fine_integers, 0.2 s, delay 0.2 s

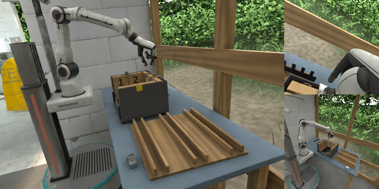R 604 -176 289, 6 15 -99, 99 -14 4, 4, tips 21 48 176, 22 85 178, 9 63 102, -14 57 92, -30 55 81. Base. Camera 270 -1323 475, 21 92 -32, 96 -26 -11
60400,-17614,28941,-23078,-20120,-2167,449,2129,4820,17597,2222,8519,17792,909,6280,10171,-1392,5749,9190,-3036,5450,8138,0,0,0

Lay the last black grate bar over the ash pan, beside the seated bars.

60426,-17624,28885,-23055,-20117,-2165,1226,2127,4113,17798,2217,9508,17990,811,6267,11001,-1393,5744,9351,-2948,5472,8355,0,4,0
